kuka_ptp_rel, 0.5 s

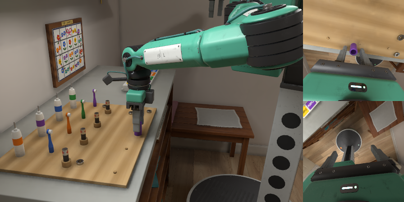R joints 116 45 -75 137 -52 98 -83, 302 -156 337, 0 0 -100, 0 -100 0, 110. L joints 85 115 -103 130 80 -75 38, 269 544 49, 0 1 -100, 38 -93 -1, 42. Torso joints 647. Base. Camera -154 1152 426, 49 -79 -38, -85 -53 2

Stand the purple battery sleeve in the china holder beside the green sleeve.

L: PTP_REL {A1 -0.03, A2 -0.03, A3 -0.04, A4 -0.07, A5 0.04, A6 0.02, A7 -0.02}
L: GRIP(16.9)
